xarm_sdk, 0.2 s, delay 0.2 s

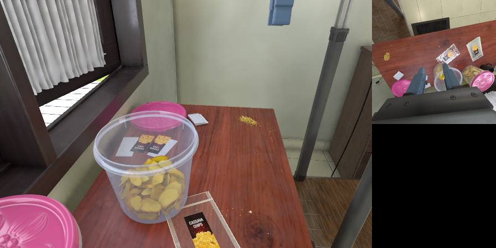R 489 414 1130, 3 20 -98, 6 98 20, 44. Camera 604 921 1206, 10 -85 -51, -99 -10 -3
arm.set_servo_cartesian([489.1, 414.4, 1130.0, 168.7, 0.9, 176.4])
arm.set_gripper_position(395)

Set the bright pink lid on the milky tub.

arm.set_servo_cartesian([574.1, 374.9, 1101.1, 160.5, 1.4, 174.0])
arm.set_gripper_position(323)
